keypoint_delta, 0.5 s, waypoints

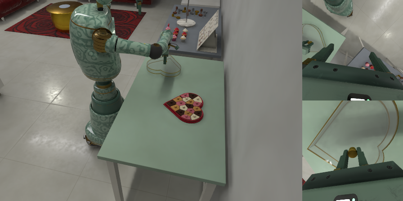R 113 902 1450, 0 100 -1, -11 -1 -99, 27. L -92 623 1755, 0 100 0, -16 0 99, 110. Base. Camera 1842, 0 67 74, 100 -1 0

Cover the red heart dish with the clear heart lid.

R510465461494500474506500527 L500500500 B500500500
